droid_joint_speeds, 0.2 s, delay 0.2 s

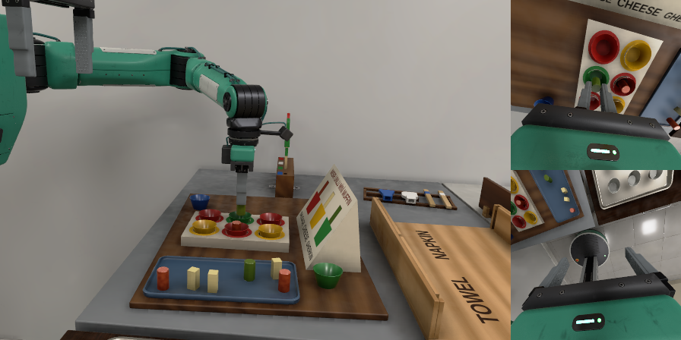R joints 117 44 -84 116 -61 103 -103, 443 -170 366, 0 0 -100, 0 -100 0, 110. L joints 90 43 -98 98 89 -82 65, 605 218 86, 0 0 -100, 17 -99 0, 18. Torso joints 647. Base. Camera 786 -683 386, -16 95 -25, 98 18 4

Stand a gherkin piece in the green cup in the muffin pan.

[0.00, 0.00, 0.00, 0.00, 0.00, 0.00, 0.00, 0.00, -0.05, 0.01, -0.01, -0.01, -0.05, 0.06, 0.00, 0.86, 0.000, 0.000, 0.000, 0.00]
